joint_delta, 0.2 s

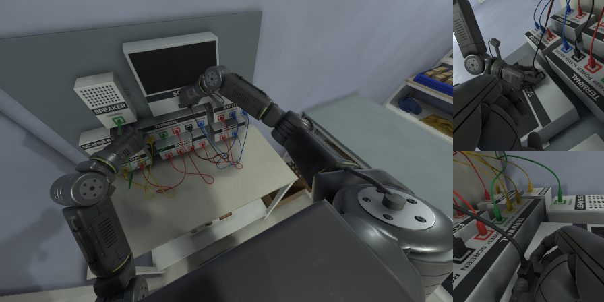R joints 63 29 -49 74 76 -57 -76, 682 -117 1192, 66 0 -76, -2 100 -1, 7, tips 17 25 91, 15 53 92, 6 38 53, -8 36 47, -18 35 43. L joints 11 2 -6 130 33 -62 -102, 536 97 1240, 98 5 -17, -5 100 0, 14, tips 14 -21 90, 14 -58 91, 5 -37 62, -8 -34 55, -18 -33 50. Torso joints 913. Base. Head -25 52. Camera 116 -32 1576, 56 -26 -79, -42 -91 0

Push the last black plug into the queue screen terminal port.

R498503501506497501506493t499526482i506474480m500500500r500499500l501499500 L501500500498500501499501t500500500i500500500m500500500r500499499l500500500 B500500500
